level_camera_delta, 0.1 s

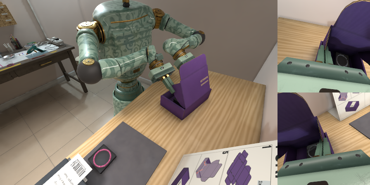R 128 356 442, 46 52 -72, -86 5 -51, 2. L 274 356 553, 57 50 -65, -74 -4 -67, 2. Base. Camera 475, -4 63 77, 100 7 0

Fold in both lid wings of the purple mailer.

R494517508483500488498 L493517509483500488498 B500500500
